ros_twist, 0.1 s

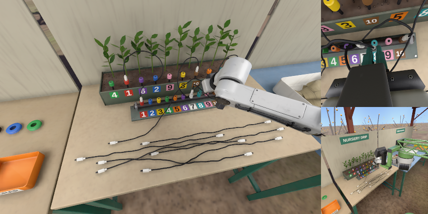R 931 -116 98, 55 -1 -84, 2 -100 3, 11. Base. Head -12 50. Camera 518 179 536, 63 -13 -77, -21 -98 0

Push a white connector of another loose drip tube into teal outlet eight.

twist: {linear: {x: 0.049, y: -0.007, z: -0.006}, angular: {x: 0.03, y: -0.06, z: -0.06}}
gripper: {position: 0.000}
cmd_vel: {linear: {x: 0.000, y: 0.000}, angular: {z: 0.00}}
head: {pan: 0.00, tilt: 0.00}
